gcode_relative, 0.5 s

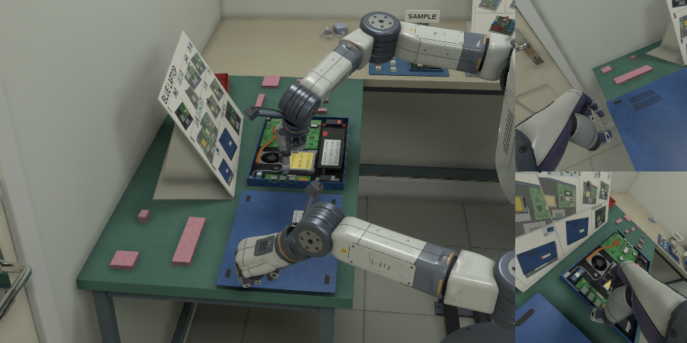R 613 -59 57, 5 8 -100, 23 -97 -7, 30, tips 15 15 125, 15 77 125, 6 43 74, -10 40 66, -22 39 60. L 609 366 72, 8 -34 -94, -100 -1 -8, 16, tips 15 -25 124, 15 -69 125, 6 -43 74, -10 -40 66, -21 -39 59. Base. Camera 424 1387 929, 15 -84 -52, -99 -15 -4

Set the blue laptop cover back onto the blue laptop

T1 G91 G1 X1.7 Y12.1 Z4.3 A2.1 B-8.0 C27.7 S18.4
T1 M100 (thumb) 0.4 3.5 -0.4
T1 M100 (index) 0.6 -5.2 -0.5
T1 M100 (ring) 0.0 0.0 -1.0
T2 G91 G1 X0.0 Y0.0 Z0.0 A0.0 B0.0 C0.0 S16.5
